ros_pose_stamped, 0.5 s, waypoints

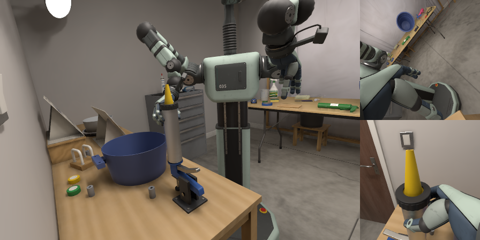R 488 -197 293, 56 52 -65, 68 -73 -1, 47, tips 13 10 105, 18 68 105, 3 69 105, -11 65 102. L 503 160 359, -1 -1 -100, 87 -49 -1, 81, tips 13 11 103, 20 -89 104, 5 -89 105, -8 -34 56. Base. Camera 1052 17 433, -92 -29 -24, -28 96 -10
right_pose: {position: {x: 0.4878, y: -0.1972, z: 0.2933}, orientation: {x: -0.846, y: -0.330, z: -0.389, w: 0.156}}
right_gripper: {position: 0.0466}
right_thumb: {thumb_x: 0.0132, thumb_y: 0.0096, thumb_z: 0.1046}
right_index: {index_x: 0.0182, index_y: 0.0684, index_z: 0.1054}
right_middle: {middle_x: 0.0033, middle_y: 0.0692, middle_z: 0.1054}
right_ring: {ring_x: -0.0107, ring_y: 0.0649, ring_z: 0.1018}
left_pose: {position: {x: 0.5029, y: 0.1597, z: 0.3594}, orientation: {x: 0.863, y: 0.506, z: -0.007, w: 0.001}}
left_gripper: {position: 0.0806}
left_thumb: {thumb_x: 0.0126, thumb_y: 0.0106, thumb_z: 0.1032}
left_index: {index_x: 0.0197, index_y: -0.0890, index_z: 0.1043}
left_middle: {middle_x: 0.0055, middle_y: -0.0895, middle_z: 0.1053}
left_ring: {ring_x: -0.0084, ring_y: -0.0335, ring_z: 0.0559}
base: {forward: 0.0000, left: 0.0000, turn_left: 0.000}

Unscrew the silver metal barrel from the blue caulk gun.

right_pose: {position: {x: 0.4875, y: -0.1958, z: 0.2927}, orientation: {x: -0.745, y: -0.516, z: -0.343, w: 0.248}}
right_gripper: {position: 0.0317}
right_thumb: {thumb_x: 0.0137, thumb_y: 0.0322, thumb_z: 0.1005}
right_index: {index_x: 0.0168, index_y: 0.0546, index_z: 0.1034}
right_middle: {middle_x: 0.0033, middle_y: 0.0616, middle_z: 0.1043}
right_ring: {ring_x: -0.0105, ring_y: 0.0616, ring_z: 0.1014}
left_pose: {position: {x: 0.5028, y: 0.1595, z: 0.3595}, orientation: {x: 0.863, y: 0.506, z: -0.007, w: 0.001}}
left_thumb: {thumb_x: 0.0126, thumb_y: 0.0103, thumb_z: 0.1033}
left_middle: {middle_x: 0.0056, middle_y: -0.0895, middle_z: 0.1053}
left_ring: {ring_x: -0.0083, ring_y: -0.0334, ring_z: 0.0564}
base: {forward: -0.0002, left: -0.0001, turn_left: 0.000}
